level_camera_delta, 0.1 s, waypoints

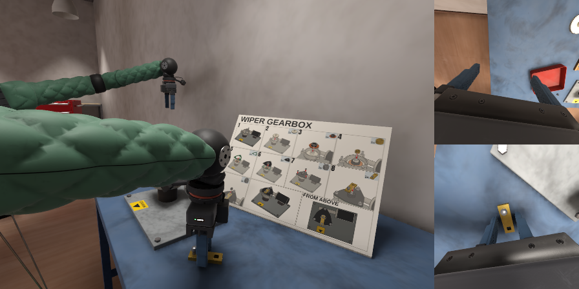R -16 306 373, 0 100 0, 13 0 99, 36. L -259 59 1185, 0 100 0, 44 0 -90, 110. Camera 1183, 1 22 98, 100 -3 0

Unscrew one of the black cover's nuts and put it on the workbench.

R500474501500500501500 L500500500500500500500
